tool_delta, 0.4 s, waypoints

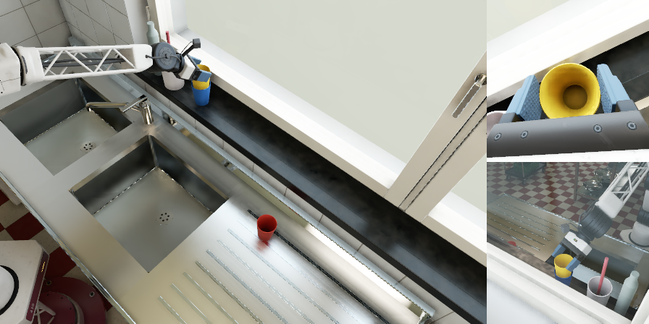R -112 900 1056, 70 59 41, 51 0 -86, 71. Camera 1304, 4 81 58, 100 -5 0

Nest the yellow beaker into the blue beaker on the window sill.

R483500511500500500496
